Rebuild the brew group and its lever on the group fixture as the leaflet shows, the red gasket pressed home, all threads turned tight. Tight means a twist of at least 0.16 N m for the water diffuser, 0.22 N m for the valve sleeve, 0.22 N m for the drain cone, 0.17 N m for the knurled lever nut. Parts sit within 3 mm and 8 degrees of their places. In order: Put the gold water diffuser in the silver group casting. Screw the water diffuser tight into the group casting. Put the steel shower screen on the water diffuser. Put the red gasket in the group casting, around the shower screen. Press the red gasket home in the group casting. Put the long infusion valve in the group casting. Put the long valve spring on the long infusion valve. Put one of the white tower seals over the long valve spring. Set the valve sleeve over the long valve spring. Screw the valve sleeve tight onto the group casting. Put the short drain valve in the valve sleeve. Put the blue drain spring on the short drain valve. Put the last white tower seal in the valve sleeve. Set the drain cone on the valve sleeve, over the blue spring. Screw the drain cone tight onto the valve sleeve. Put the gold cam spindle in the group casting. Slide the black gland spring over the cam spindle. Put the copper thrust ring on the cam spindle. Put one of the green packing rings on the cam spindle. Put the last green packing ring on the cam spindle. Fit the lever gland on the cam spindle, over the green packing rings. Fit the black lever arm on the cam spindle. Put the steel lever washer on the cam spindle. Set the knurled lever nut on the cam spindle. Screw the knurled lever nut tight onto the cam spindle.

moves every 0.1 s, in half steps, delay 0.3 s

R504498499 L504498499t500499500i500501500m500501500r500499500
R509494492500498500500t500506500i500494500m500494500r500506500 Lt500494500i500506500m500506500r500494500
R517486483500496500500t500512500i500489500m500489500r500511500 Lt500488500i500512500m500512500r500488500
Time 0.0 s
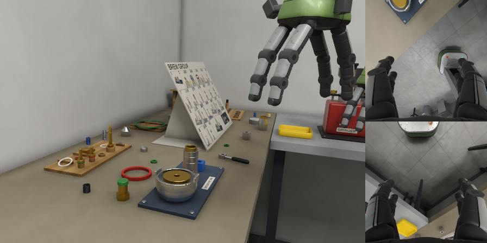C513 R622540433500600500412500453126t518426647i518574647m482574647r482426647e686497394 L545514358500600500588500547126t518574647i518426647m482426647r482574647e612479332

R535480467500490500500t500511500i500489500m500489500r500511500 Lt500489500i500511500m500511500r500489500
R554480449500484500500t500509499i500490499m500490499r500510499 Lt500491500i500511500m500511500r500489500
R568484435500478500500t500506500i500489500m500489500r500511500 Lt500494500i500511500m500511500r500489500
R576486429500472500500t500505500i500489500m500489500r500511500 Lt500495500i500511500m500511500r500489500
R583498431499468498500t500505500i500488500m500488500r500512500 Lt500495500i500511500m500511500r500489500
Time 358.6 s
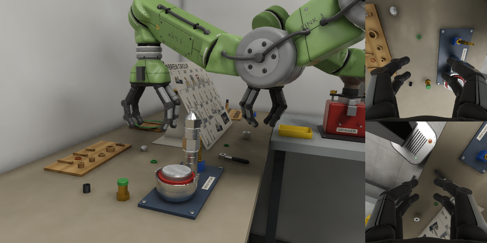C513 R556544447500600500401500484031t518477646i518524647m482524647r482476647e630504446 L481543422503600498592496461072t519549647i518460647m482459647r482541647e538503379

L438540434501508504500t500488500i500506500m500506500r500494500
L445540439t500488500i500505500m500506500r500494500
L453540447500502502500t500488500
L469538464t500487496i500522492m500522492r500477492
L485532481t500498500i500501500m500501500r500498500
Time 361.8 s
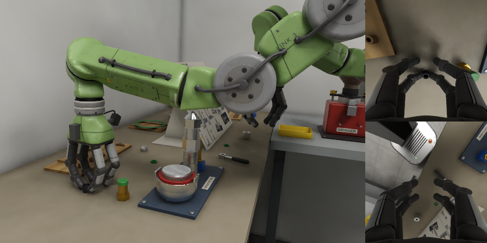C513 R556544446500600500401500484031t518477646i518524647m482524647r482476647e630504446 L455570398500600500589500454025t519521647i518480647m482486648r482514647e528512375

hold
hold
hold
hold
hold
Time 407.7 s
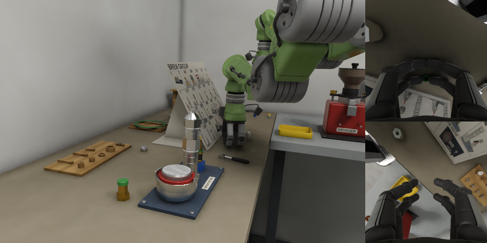C513 R580532540500600500452500588031t518477646i518524647m482524647r482476647e604496471 L544575481500600500504500400000t519506631i518494631m482486630r482514630e551513404

L502488498t500498499i500503498m500501500r500499500
L502482498
L499480496
L499478496t500499499i500503498
L500480498
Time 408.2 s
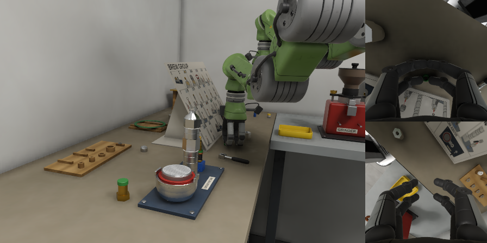C513 R580532540500600500452500588031t518477646i518524647m482524647r482476647e604496471 L544573481500600500504500400000t519507630i518495631m482487630r482513630e551513404

hold
L500494498
hold
hold
Li500502498
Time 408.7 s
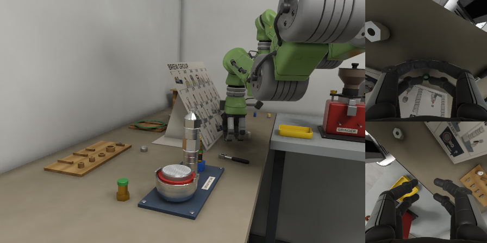C513 R580532540500600500452500588031t518477646i518524647m482524647r482476647e604496471 L544569481500600500504500400000t519508630i518495630m482487630r482513630e551512404

L501496496
L497486488500496500500
L492470475500490500500
L482456455500478500500t500499499
L471448437500468500500
L466448432500462500500
L463452437500460500500
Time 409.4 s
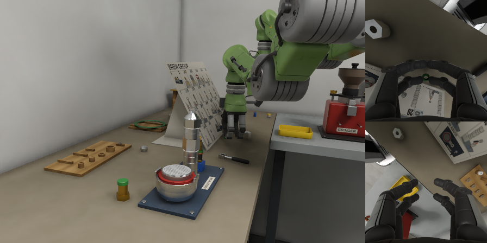C513 R580532540500600500452500588031t518477646i518524647m482524647r482476647e604496471 L543566479500600500507500400000t519507630i518494630m482487630r482513630e551512403

L460460441498460500500
L459466444498460500500
L459472444498458500500
L462476441498458500500
L463480437498458500500
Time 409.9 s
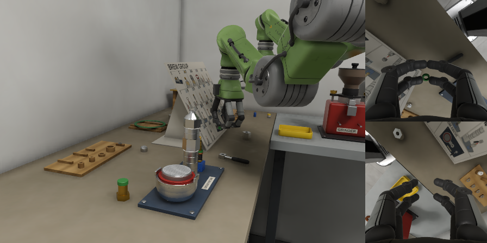C513 R580532540500600500452500588031t518477646i518524647m482524647r482476647e604496472 L534554464500600501538501408000t519508630i518495630m482486630r482513630e549513391

L464482432498460500500
L465482428498460500500
L466480424498460500500
L465482416498462500500
L465486416498466500500
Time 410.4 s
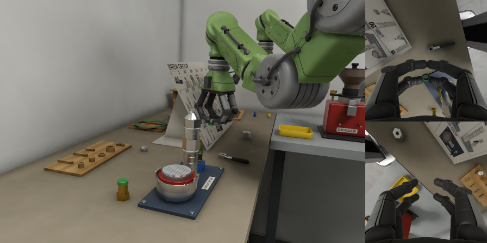C513 R580532540500600500452500588031t518477646i518524647m482524647r482476647e604496472 L524548449500600501569501427000t519508630i518495630m482486630r482513630e549512380

L475502434498476500500
L487516460498486500500
L494516483
Le508476488
Le508470488
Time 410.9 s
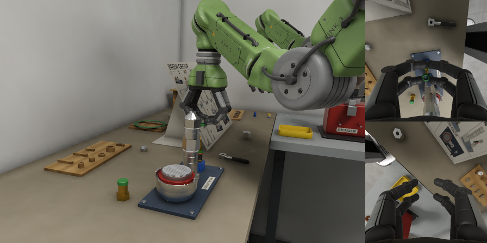C513 R580532540500600500452500588031t518477646i518524647m482524647r482476647e604496472 L516544430500600501587500451000t519508630i518495630m482486630r482513630e553510368

Le508470488
R502498498 Le508472488
Le508470488
Le508470488
Le508470488
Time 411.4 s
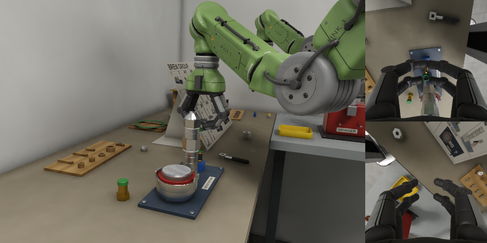C513 R580532540500600500452500588031t518477646i518524647m482524647r482476647e603496472 L515547428500600500589500453000t519508630i518495630m482486630r482513630e554512367

Le508470488
Le508470488
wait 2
L502506498
L502512498
L502514498
L499512496e503506495
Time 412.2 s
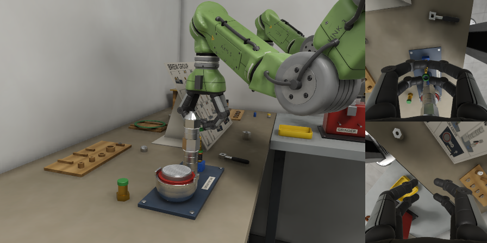C513 R580532540500600500452500588031t518477646i518524647m482524647r482476647e603497472 L515547428500600500588500453000t519508630i518495630m482486630r482513630e554511367

L500512498e503502495
L502512498
L502512498
L502512498
L502514498
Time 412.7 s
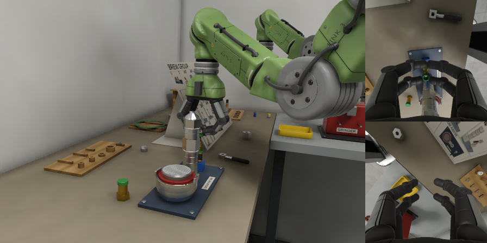C513 R580532540500600500452500588031t518477646i518524647m482524647r482476647e603496472 L515550428500600500589500453000t519508630i518495630m482486630r482513630e554513367

L500514498
L500512498
L502512498
Lm500502499r500498499
hold
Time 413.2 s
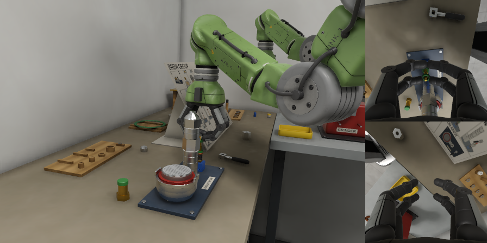C513 R580532540500600500452500588031t518477646i518524647m482524647r482476647e603496472 L515554428500600500588500453000t519508630i518495630m482486630r482514630e554515366

hold
Lt500500499i500501499m500501499r500499499
Lt500506501i500494501m500498500r500502500
Lt500512502i500486501m500494500r500506500
Lt500513501i500484501m500493501r500507501
Li500489500
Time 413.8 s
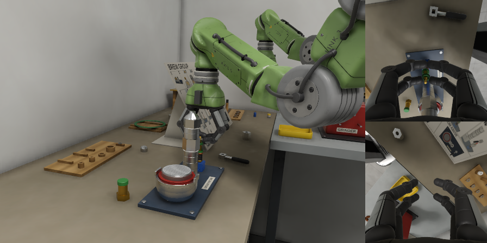C513 R580532540500600500452500588031t518477646i518524647m482524647r482476647e603496472 L515555428500600500588500453000t519508630i518494630m482486630r482514630e555516366

Lt500503499
Lm500499500r500501500
Lt500499500i500501500
Li500501500
hold
hold
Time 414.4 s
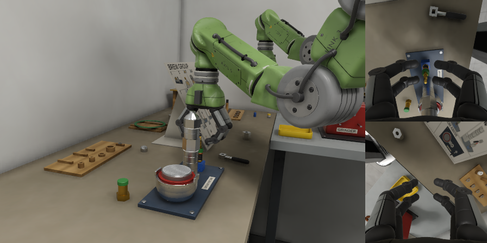C513 R580532540500600500452500588031t518477646i518524647m482524647r482476647e603496472 L515555428500600500588500453026t518521631i518479631m482479631r482521631e555516366

L500480498t500505500i500494500m500495500r500506500
L502460502t500506500m500494500
L513444513500506502500
L528442533500512500500
L544462558500524500500
L556486577500534500500
L558500583500538500500
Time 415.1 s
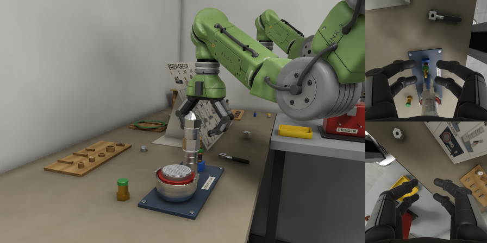C513 R580532540500600500452500588031t518477646i518524647m482524647r482476647e603496472 L516550428500600500588500453035t519526631i518475631m482475631r482526631e554512367

L554504578502540500500
L549508573502540498500
L546510568502542498500
L539512565502542500500
L535516566502542500500
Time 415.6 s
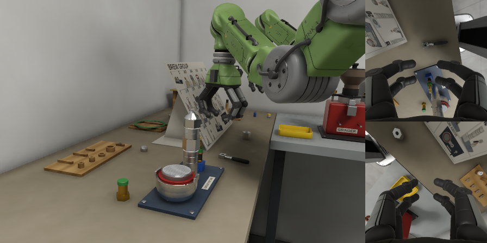C513 R580532540500600500452500588031t518477646i518524647m482524647r482476647e603497472 L529544448499600499571500430037t519527631i518473631m482473631r482527631e550509379

L531522567502540500500
L529524565502540500500
L531526563504540499500
L537524563503542497500
L541522563502542498500
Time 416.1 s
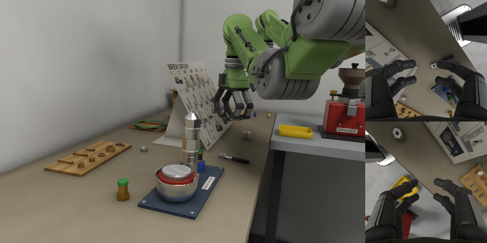C513 R580532540500600500452500588031t518477646i518524647m482524647r482476647e604497472 L539548465499600499541499409037t519527631i518473631m482473631r482527631e550510393

L546518566502540500500
L550520569502540500500
L556520574504540499500
L560522577504538499500
L559524573504534499500
